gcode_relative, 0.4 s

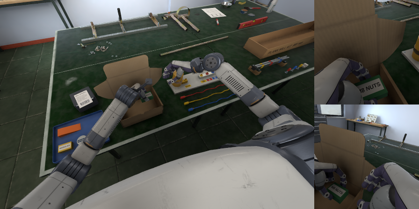R 535 -257 975, 4 56 -83, 95 24 20, 25, tips 15 26 124, 21 67 126, 4 67 125, -12 68 122, -27 70 109. L 553 -135 874, 1 -47 -88, -100 -3 1, 40, tips 15 -20 124, 24 -75 125, 7 -75 125, -10 -42 56, -22 -42 51. Base. Camera 117 -27 1425, 53 -22 -82, -38 -93 0

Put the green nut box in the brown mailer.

T1 G91 G1 X0.0 Y0.0 Z0.0 A0.0 B0.0 C0.0 S25.5
T2 G91 G1 X0.1 Y1.2 Z-65.8 A0.0 B0.0 C0.0 S25.7
